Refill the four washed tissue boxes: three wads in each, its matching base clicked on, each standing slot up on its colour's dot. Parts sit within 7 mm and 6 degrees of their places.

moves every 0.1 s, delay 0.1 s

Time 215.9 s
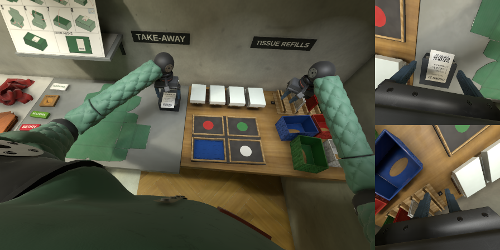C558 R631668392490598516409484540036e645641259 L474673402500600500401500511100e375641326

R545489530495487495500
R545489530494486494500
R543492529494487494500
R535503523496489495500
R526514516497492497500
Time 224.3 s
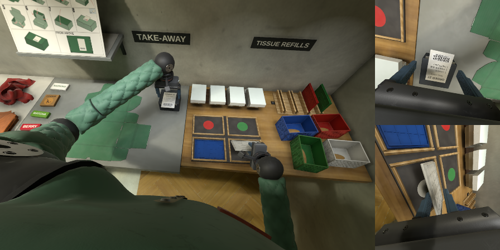C558 R576688332505571570503430571030e574676170 L475673403500600500401500511100e377641327

R500517488
R500515491
R500513493
R500507495
R501502497
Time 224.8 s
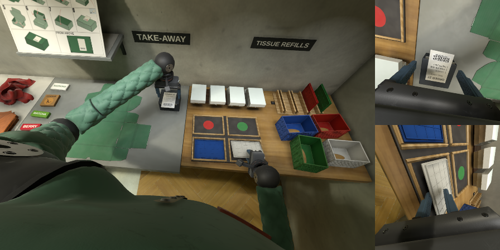C558 R575697327505571570503430571030e573673163 L475673403500600500401500511100e377641327

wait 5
R501499499
hold
hold
hold
R500490490
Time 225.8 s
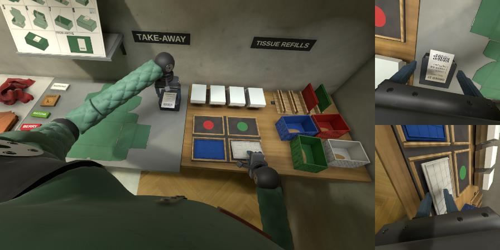C558 R576698327505571570503430571030e573673163 L475673403500600500401500511100e377641327

R502480482500499500506
R510472486498496499500e529494497
R521471498496491497500e553497515
R532476516494487495500e569499536
R538483530494485495500e575497550
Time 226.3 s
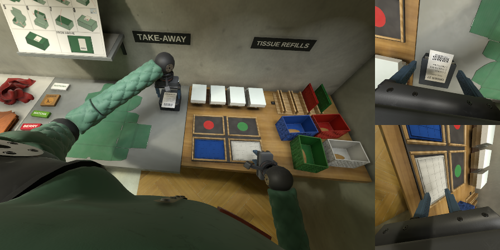C558 R581687324501574567495433574036e585670162 L475673403500600500401500511100e378641328

R539486536493485494500e573493556
R537487535493485494500e567489555
R536486533493485494500
R537485532493485495500
R537485533493485495500
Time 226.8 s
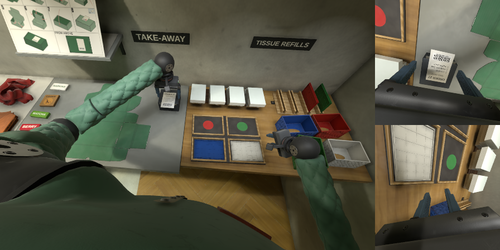C558 R600680341493582556467445577036e619665186 L474673402500600500401500511100e376641327

R538486534493485494500
R537487534494485494500
R537487534494485495500
R538486533493485495500
R537486533493485494500
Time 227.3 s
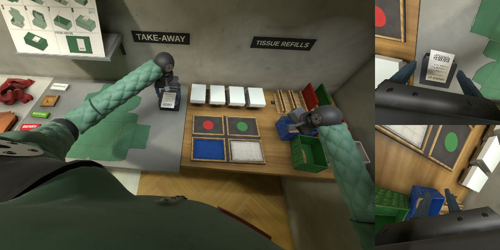C558 R623673361487590541439460569036e645651216 L474673402500600500401500511100e376641326

R538485533494485494500
R538485534494485494500
R538485534493485494500
R537486533493485494500
R539485534493484494500
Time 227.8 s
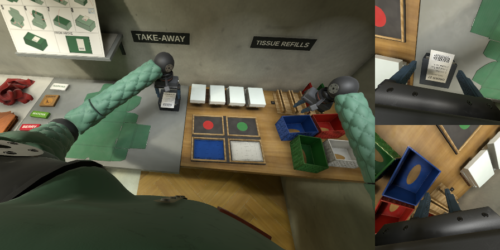C558 R641667378487595527420474554036e653641236 L474673402500600500401500511100e375641326

R538486533494485494500
R539484534494485494500
R538485533493485494500
R537485533493485493500
R539487534494485493500
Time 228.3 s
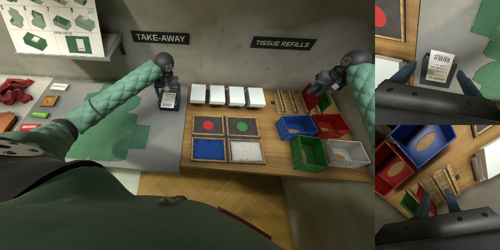C558 R664660397492599509405490529036e656622267 L474673401500600500401500511100e375640325

R536497533494486494500
R534509530494487494500
R523521521496491495500
R514528511498495497500
R505526503500498498500
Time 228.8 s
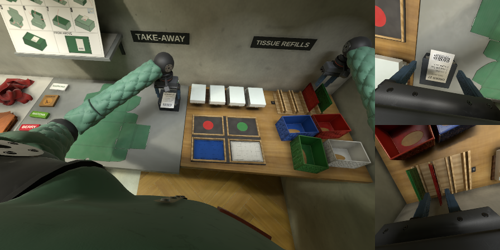C558 R679666410499600499401499511036e651612286 L474673401500600500401500511100e375640325

R501518500501499499500
R500509498
hold
hold
hold
hold
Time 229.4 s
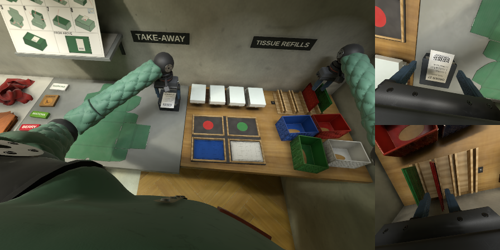C558 R680672411500600500400500510036e650613287 L474673401500600500401500511100e375640325

R499498499
R498497499
hold
hold
hold
R498507499
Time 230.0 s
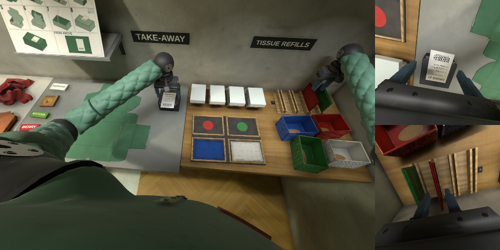C558 R680671411500600500400500510036e650613286 L474673401500600500401500511100e375640325

R498515499
R498519499500499499500
R499516499
R499513499500500500500
R499508498
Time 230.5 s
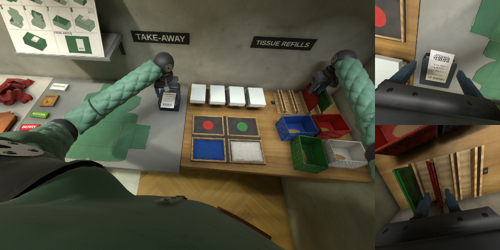C558 R679680411500600500400500509036e647615287 L474673401500600500401500511100e375640325

R499504498
hold
hold
R500498499500500500471
hold
hold
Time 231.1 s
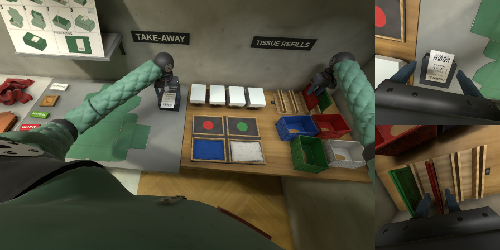C558 R679682411500600500400500509036e647616288 L474673401500600500401500511100e375640325

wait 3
R499498498500500500497
hold
hold
R499485499
R499471499
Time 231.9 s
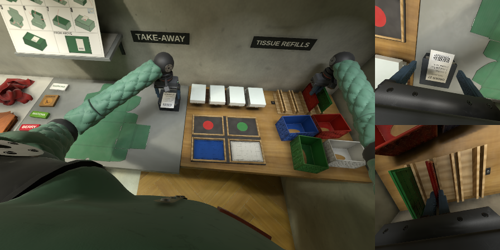C558 R679682411500600499400501509008e647616288 L474673401500600500401500511100e375640325

R498460499
R495457497501501501500e505486506
R485454495502504502500e507490500
R474455492503507503500
R460469488505510505500
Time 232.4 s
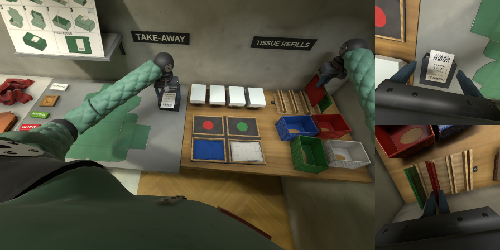C558 R676663410499600501401499512008e652612284 L474673401500600500401500511100e375640325

R451481486506513506500
R445492485506515506500
R445497485506515506500
R444500485507515507500
R445499485507515507500
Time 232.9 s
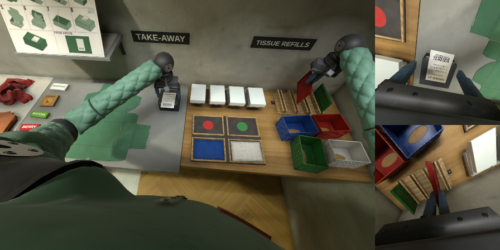C558 R649653403492599514408487536008e651627270 L474673401500600500401500511100e375640325

R444499485507515506500
R444499484507515506500
R444498484507515507500
R447498485506514507500
R446499486506514506500
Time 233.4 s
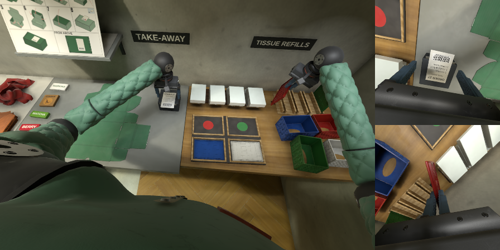C558 R620653396487595530423471557008e642643260 L474673401500600500401500511100e375640326

R445499485507515506500
R445498484507515506500e472526489
R447498484507515506500
R448498485507514506500
R448498485507514506500
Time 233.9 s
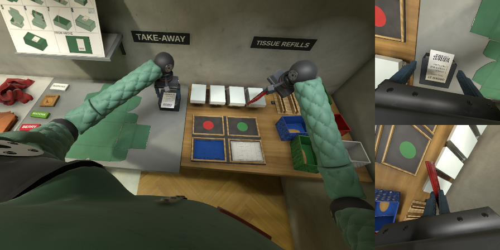C558 R591653389488588545445456571008e627658252 L474673402500600500401500511100e376641326

R447498485507515506500
R448498485506515506500
R448498484506514506500
R447498483507515506500
R449499484507515506500e452521489
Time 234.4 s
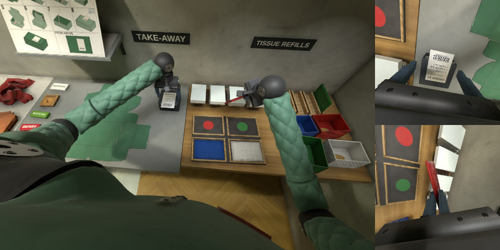C558 R563652382492581558471442576008e604671246 L475673402500600500401500511100e376641326

R448501484507515506500e451519488
R451508485507514506500
R453518485507513505500
R461530487505511504500e458513473
R471537490504509503500e470509474
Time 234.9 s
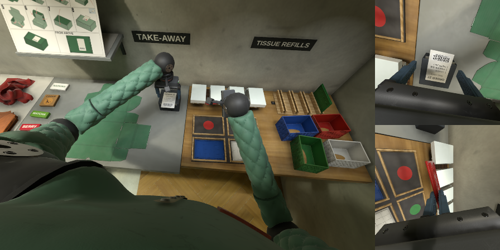C558 R537658375501573569497432573008e579681235 L475673402500600500401500511100e377641326

R482539493503505503500e482506477
R491536496502502502500e491504483
R497528497e496501491
R500519498500501500500e499500496
R500509498e499500501
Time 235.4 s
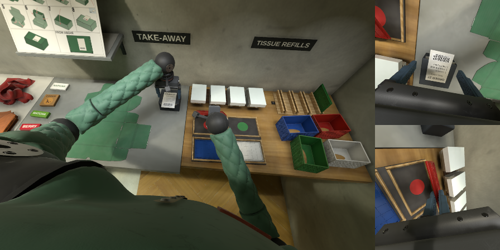C558 R530675373504570571504429570008e574683226 L475673402500600500401500511100e377641327

hold
hold
hold
hold
hold
R502498499
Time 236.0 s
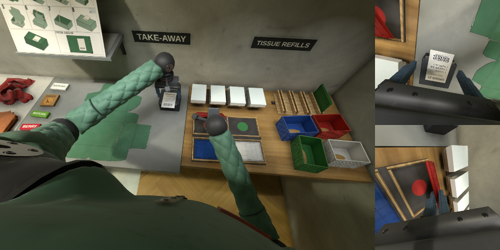C558 R530678373504571571504429571008e574683225 L475673402500600500401500511100e377641326

R503498499
hold
hold
hold
R501507498
R501514498
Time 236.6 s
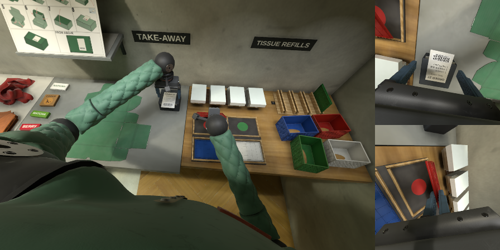C558 R530678373504571571504429571008e574683225 L475673402500600500401500511100e377641326

R501515499
R501513499
R501511499
R501509498500500500522e503499502
hold
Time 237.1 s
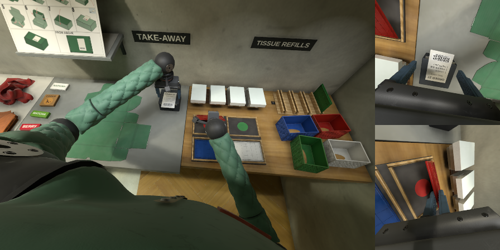C558 R531685373504571571504429571008e573683222 L475673402500600500401500511100e377641326

hold
hold
hold
hold
R501500498
R500507493
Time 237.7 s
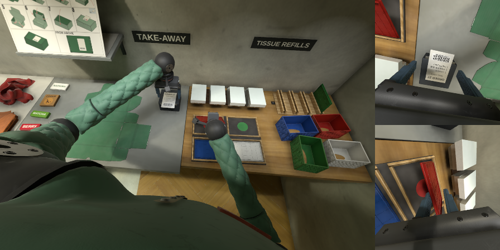C558 R531687373504571571504429571030e574683222 L475673402500600500401500511100e377641326

R500515487
R500518486
R500517488
R500515490e502500494
R500512492
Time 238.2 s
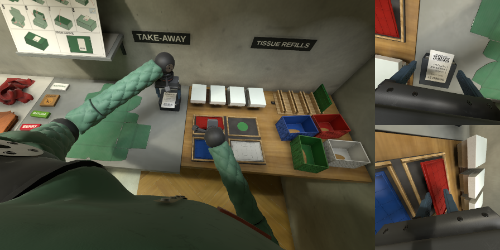C558 R530695368504571570504429571030e574683215 L475673402500600500401500511100e377641327

R501506496
hold
hold
R500499499
hold
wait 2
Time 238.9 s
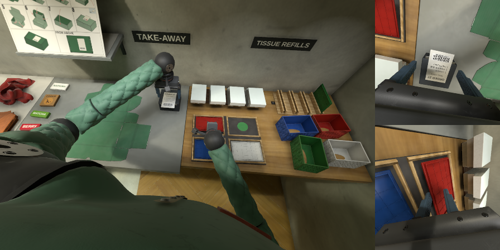C558 R530698366504571571504429571030e575683213 L475673402500600500401500511100e377641327

hold
R500499499
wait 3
R500489489
R502480481500499500506
R514474481498496499500e521497497
R528474488497493497500e539494508
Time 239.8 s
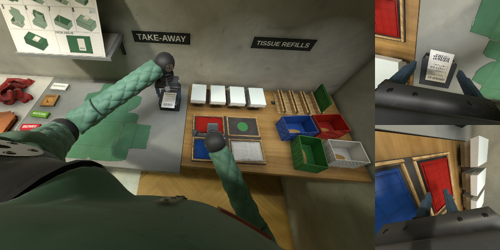C558 R530693361504571570503430571032e575683210 L475673402500600500401500511100e377641326

R541480500496490496500e552490519
R548488511494488496500e557486526
R552491517494487495500e559482530
R553492517494487495500e558479529
R550493516494487495500e554477527
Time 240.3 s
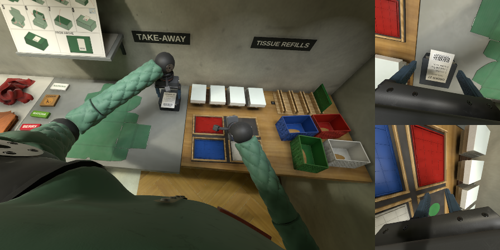C558 R553685365496577563483437576036e601677217 L475673402500600500401500511100e377641327

R550491516494487495500e551474526
R550491515494487495500e548473524
R552491515494487495500e546472524
R552493515494487496500e541472523
R552492516495487496500e537471523
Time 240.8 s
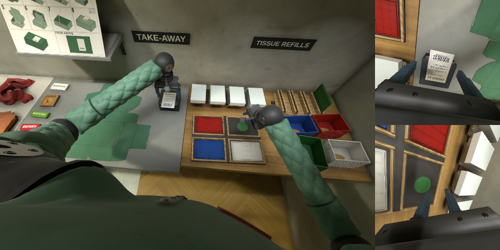C558 R579682373490584553460448575036e628663228 L475673402500600500401500511100e376641326

R552491516495487495500e534471523
R552491515494487495500e530471524
R552492515494488495500e526472524
R552492515494488495500
R552492516494487495500
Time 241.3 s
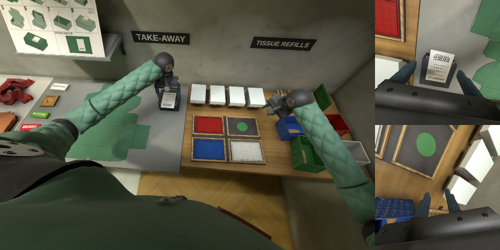C558 R607679382486590541439460568036e645648237 L474673402500600500401500511100e375641326

R552491516494487495500
R551492515495487495500
R552491515495487495500
R551491515494488495500
R552490516494488494500
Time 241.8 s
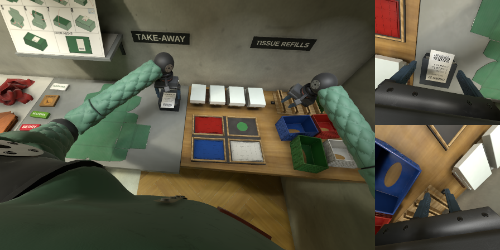C558 R637675391486596526420474553036e656632251 L474673402500600500401500511100e375641326

R551491515495487494500
R551491515495487494500
R553490515494487495500
R551491515494488495500
R551491516495488494500
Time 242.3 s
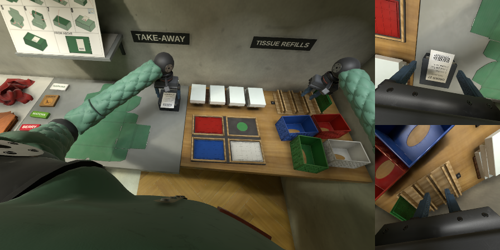C558 R665671399490599513407486535036e659619265 L474673401500600500401500511100e375641325

R550491516495487494500
R551490515494487494500
R549491514495488494500
R541496513496490495500
R533503510496492496500
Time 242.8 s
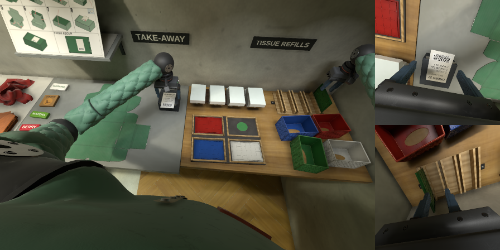C558 R689668407497600503401496516036e657608280 L474673401500600500401500511100e375640325

R521508506498495497500
R509510502499498498500
R502507500500499498500
R499501499
hold
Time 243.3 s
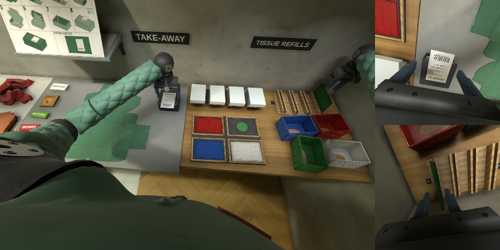C558 R697672409500600499400500509036e653603290 L474673401500600500401500511100e375640325

hold
R498507499
R497515499501501500500
R497518499
R498515499
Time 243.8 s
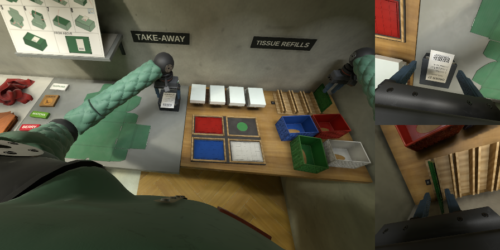C558 R697677409500600500400500510036e652605291 L474673401500600500401500511100e375640325

R498512499
R498508498
R499503497
hold
hold
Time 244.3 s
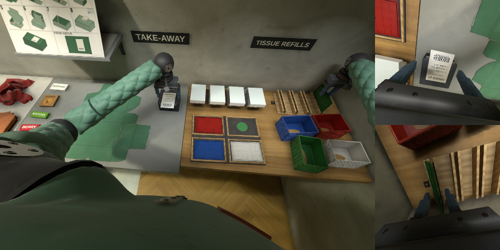C558 R697682409500600500400500510036e650606291 L474673401500600500401500511100e375640325

R499498499500500500471
hold
hold
hold
hold
hold
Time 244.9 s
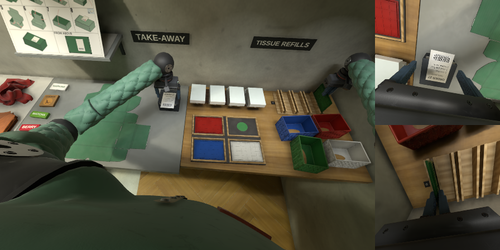C558 R697682409500600500400500510008e650606292 L474673401500600500401500511100e375640325

R499498498500500500497
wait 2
R498485498
R498472498501500501500e502488507
R496463498502503502500
R491462496503506503500
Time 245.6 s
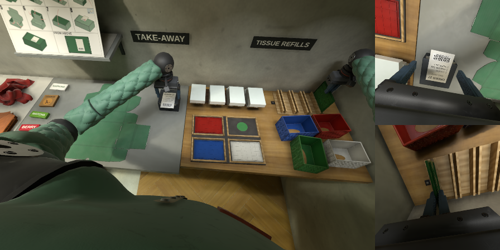C558 R696673409499600501401499511008e654604288 L474673401500600500401500511100e374640325

R477468492505510504500
R463477487506513505500
R453487483506515506500
R449491481507515507500
R447494481507514507500e502523471
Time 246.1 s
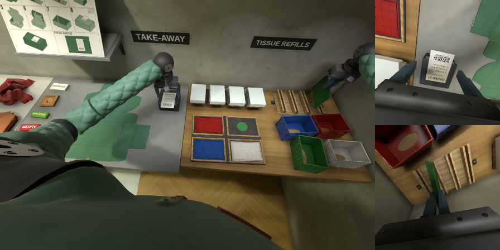C558 R680662404493599511405490531008e660610275 L474673401500600500401500511100e375640325

R447494481506514506500
R447495481506514506500
R448495482506514506500
R446495481507514507500
R447494481507514507500
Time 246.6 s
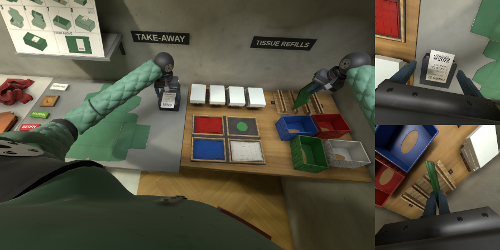C558 R653660395488596525418476552008e662622257 L474673401500600500401500511100e375640325

R449494481506514506500
R449494482506514506500
R448494482506514506500
R449494481506514506500
R448493481507514506500
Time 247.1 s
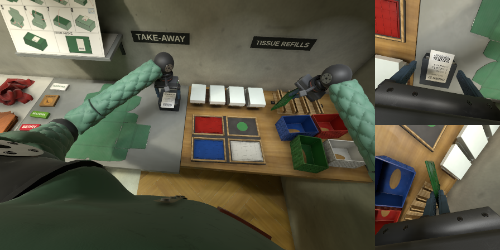C558 R626657386487591540437462567008e658633244 L474673402500600500401500511100e375641326

R449494481507513506500
R448494481506514506500e479524491
R451494482506514505500
R451497482507514506500
R453503482507515506500
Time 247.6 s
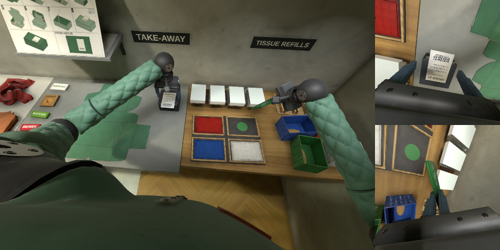C558 R597655376491583555462446575008e645649234 L474673402500600500401500511100e376641326

R458510484507516506500
R465517487507516506500
R473526489507515506500
R480531492507515506500e461527477
R488533494506513505500e466522478
